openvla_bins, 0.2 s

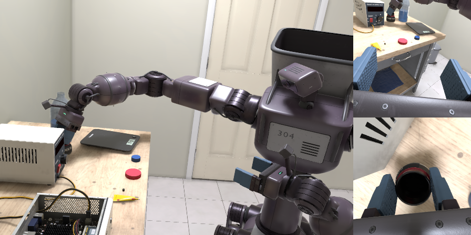R -421 73 1230, -41 91 -2, -71 -31 64, 49. L 196 142 919, -77 -29 57, 63 -20 75, 94. Camera 1516, 10 -94 -34

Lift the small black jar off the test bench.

162 124 111 134 103 117 119 128 128 128 128 128 128 255
